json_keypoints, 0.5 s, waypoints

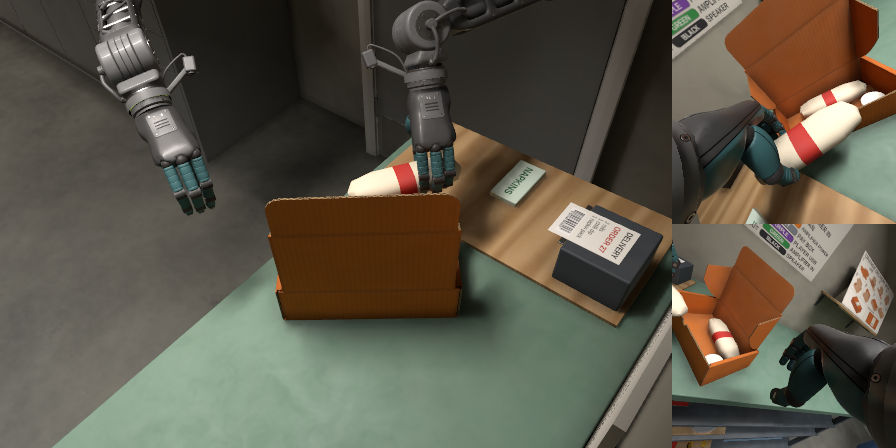R 584 -145 1008, 21 15 -97, 79 56 26, 40, tips 15 19 124, 21 74 125, 4 74 125, -12 74 121. L 468 187 957, 1 1 -100, -97 -24 -1, 52, tips 15 -13 124, 21 -81 125, 4 -80 125, -13 -77 122. Base. Camera 1167 186 1608, -66 -15 -74, -13 99 -8
{"right": {"points": [559.0, -163.2, 1124.0, 560.8, -161.7, 1000.4, 607.6, -128.3, 1015.8], "thumb": [15.2, 19.4, 124.0], "index": [21.0, 74.2, 125.0], "middle": [4.1, 73.6, 125.3], "ring": [-12.4, 74.4, 121.3]}, "left": {"points": [467.4, 186.0, 1077.4, 433.2, 178.3, 957.1, 503.3, 195.5, 957.7], "thumb": [15.1, -13.1, 124.5], "index": [21.2, -80.6, 125.4], "middle": [3.7, -80.0, 125.4], "ring": [-13.0, -77.3, 121.7]}, "base": [0.0, 0.0, 0.000]}

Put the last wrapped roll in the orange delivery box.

{"right": {"points": [559.3, -163.7, 1124.1, 560.9, -162.1, 1000.5, 607.9, -128.6, 1016.0], "thumb": [15.1, 19.7, 124.0], "index": [21.5, 74.2, 125.8], "middle": [4.1, 73.8, 125.3], "ring": [-12.4, 75.1, 121.4]}, "left": {"points": [559.5, 167.3, 1067.6, 527.7, 166.9, 948.4, 585.0, 166.9, 946.9], "thumb": [16.5, -35.4, 121.2], "index": [20.4, -65.4, 123.3], "middle": [3.9, -74.5, 124.6], "ring": [-12.8, -75.0, 121.6]}, "base": [0.1, 0.1, 0.000]}
